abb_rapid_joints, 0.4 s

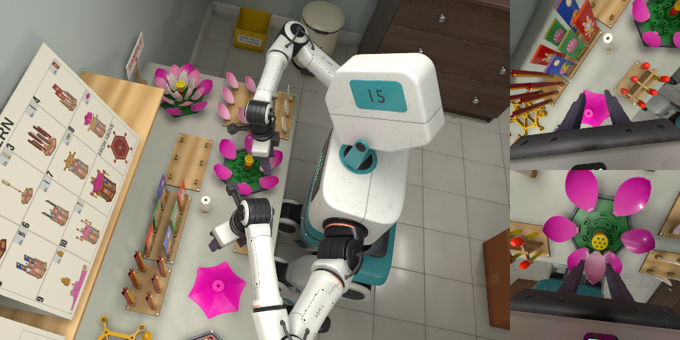R joints 106 24 -91 114 -60 91 -96, 285 -56 86, -26 -3 -97, 10 -100 0, 50. L joints 134 69 -104 134 -73 93 25, 346 260 148, 24 0 -97, -63 -76 -16, 46. Torso joints 212. Base. Camera 286 651 1265, 3 -49 -87, -96 -27 12
T_ROB_R: MoveAbsJ [105.7,24.1,-91.1,113.8,-59.6,90.8,-96.1], vmax, fine, tool0;
T_ROB_R: g_MoveTo 50.3;
T_ROB_L: MoveAbsJ [134.0,68.6,-103.9,134.3,-72.6,92.7,24.6], vmax, fine, tool0;
T_ROB_L: g_MoveTo 46.2;
Set_torso [211.8];
Set_base [0.0,0.0,0.0];

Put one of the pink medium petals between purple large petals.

T_ROB_R: MoveAbsJ [105.2,24.5,-91.3,114.4,-60.5,90.1,-96.0], vmax, fine, tool0;
T_ROB_R: g_MoveTo 40.7;
Set_base [-0.1,0.0,0.0];
